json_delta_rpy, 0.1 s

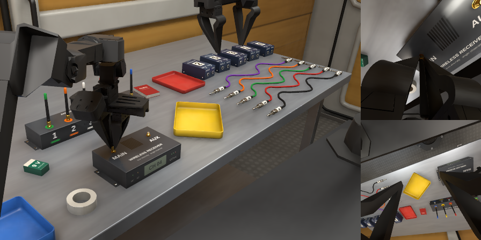R 275 -111 1120, -5 -7 -100, 2 100 -7, 66. L 390 89 911, -4 1 -100, -84 -54 3, 8. Camera -161 445 1305, 63 -63 -46, -69 -72 5

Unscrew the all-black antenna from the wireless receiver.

{"left": {"position": {"x": 0.7, "y": -2.1, "z": 0.3}, "rotation": {"roll": -0.4, "pitch": -0.3, "yaw": 0.1}, "grip": 0.32}}
